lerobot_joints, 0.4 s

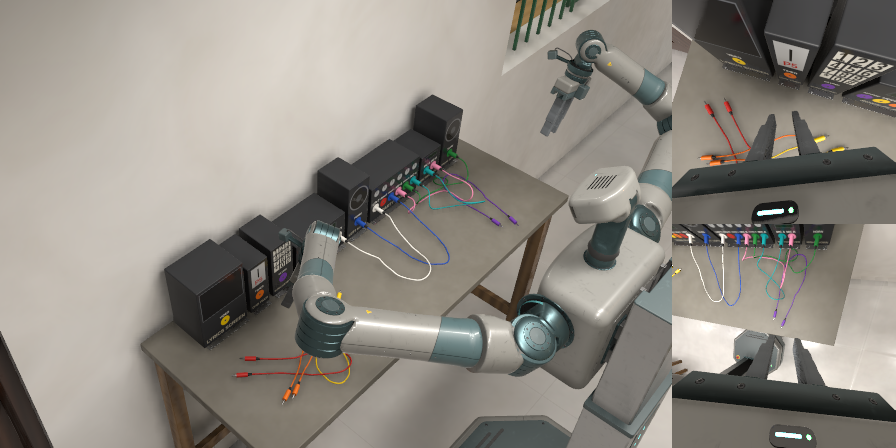R joints 127 81 -92 107 -63 108 -144, 441 -475 313, 10 25 -96, 0 -97 -25, 35. L joints 115 50 -121 108 -99 71 -97, 657 352 102, 31 14 -94, 42 -91 0, 31. Torso joints 627. Base. Camera -281 1228 1580, 48 -54 -69, -73 -68 2
{"right_j1.pos": 127.5, "right_j2.pos": 80.7, "right_j3.pos": -92.4, "right_j4.pos": 107.0, "right_j5.pos": -62.9, "right_j6.pos": 108.1, "right_j7.pos": -144.2, "right_grip.pos": 27, "left_j1.pos": 114.6, "left_j2.pos": 50.4, "left_j3.pos": -121.1, "left_j4.pos": 107.7, "left_j5.pos": -99.1, "left_j6.pos": 70.5, "left_j7.pos": -97.3, "left_grip.pos": 24, "t1.pos": 627.3, "forward.pos": 0.0, "left.pos": 0.0, "turn_left.pos": 0.0}

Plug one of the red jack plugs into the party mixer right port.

{"right_j1.pos": 127.5, "right_j2.pos": 80.6, "right_j3.pos": -92.4, "right_j4.pos": 106.9, "right_j5.pos": -62.9, "right_j6.pos": 108.1, "right_j7.pos": -144.1, "right_grip.pos": 27, "left_j1.pos": 117.5, "left_j2.pos": 61.9, "left_j3.pos": -123.4, "left_j4.pos": 106.0, "left_j5.pos": -100.0, "left_j6.pos": 72.9, "left_j7.pos": -102.2, "left_grip.pos": 25, "t1.pos": 626.7, "forward.pos": 0.1, "left.pos": 0.0, "turn_left.pos": 0.0}
